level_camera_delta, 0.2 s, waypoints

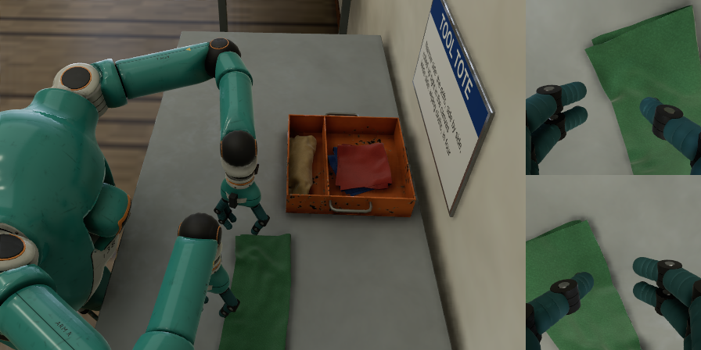R -104 932 543, 2 100 -1, -91 2 42, 32, tips 0 -25 145, 12 24 146, -12 24 146. L -47 919 745, 0 100 -1, 91 -1 -42, 44, tips 0 31 146, 12 -30 146, -12 -29 147. Base. Camera 1022, 0 71 70, 100 0 0

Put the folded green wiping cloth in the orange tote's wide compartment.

R501492506501518501501t500500500i500500500m500500500 L513494489500519500501t500500500i500500500m500500500
